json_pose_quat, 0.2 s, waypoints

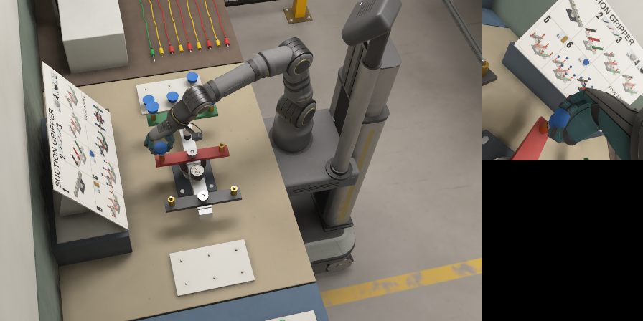R 511 123 976, 2 1 -100, 100 -5 2, 24, tips 13 20 105, 20 56 105, 5 57 105. Base. Camera 602 1211 2491, -17 -54 -82, -97 23 5
{"arm": {"position": [0.511, 0.123, 0.976], "rotation": [0.004, 0.723, 0.691, 0.011], "gripper": 0.024, "thumb": [0.013, 0.020, 0.105], "index": [0.020, 0.056, 0.105], "middle": [0.005, 0.057, 0.105]}, "base": [0.000, 0.000, 0.000]}

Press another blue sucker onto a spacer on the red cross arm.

{"arm": {"position": [0.512, 0.123, 0.973], "gripper": 0.009, "thumb": [0.015, 0.042, 0.098], "index": [0.018, 0.044, 0.102], "middle": [0.005, 0.048, 0.101]}}
